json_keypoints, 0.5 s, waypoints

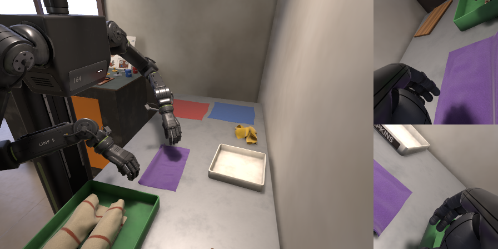R 308 -125 892, 15 0 -99, 99 0 15, 30, tips 12 18 104, 18 61 105, 4 61 105, -11 61 102, -23 63 91. L 365 126 886, 6 -7 -100, -63 77 -9, 50, tips 12 -8 104, 17 -70 106, 3 -71 105, -10 -71 102, -23 -73 91. Base. Camera 627 -608 1383, -21 85 -48, 97 26 3
{"right": {"points": [290.6, -124.9, 1010.4, 283.1, -125.2, 888.0, 333.0, -125.1, 895.3], "thumb": [12.4, 18.0, 104.3], "index": [17.6, 61.1, 104.8], "middle": [3.5, 60.8, 104.9], "ring": [-10.6, 60.8, 102.4], "little": [-22.8, 63.0, 91.3]}, "left": {"points": [358.1, 134.4, 1005.7, 343.2, 152.5, 883.0, 387.4, 99.1, 889.4], "thumb": [12.4, -8.1, 104.4], "index": [17.5, -70.1, 105.5], "middle": [3.0, -70.5, 105.1], "ring": [-10.5, -71.3, 102.4], "little": [-23.4, -72.7, 91.4]}, "base": [0.0, 0.0, 0.000]}

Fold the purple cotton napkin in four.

{"right": {"points": [291.0, -125.1, 1010.2, 283.3, -125.3, 887.8, 333.6, -125.3, 895.1], "index": [17.7, 61.2, 104.8], "middle": [3.5, 61.7, 104.4], "ring": [-10.6, 60.9, 102.3]}, "left": {"points": [377.3, 71.4, 964.2, 373.8, 101.9, 843.1, 381.9, 32.9, 845.5], "thumb": [12.4, -7.9, 104.4], "index": [17.4, -70.3, 105.5], "middle": [3.0, -70.7, 105.1], "ring": [-10.5, -71.5, 102.4], "little": [-23.3, -72.9, 91.4]}, "base": [-0.1, 0.0, 0.000]}
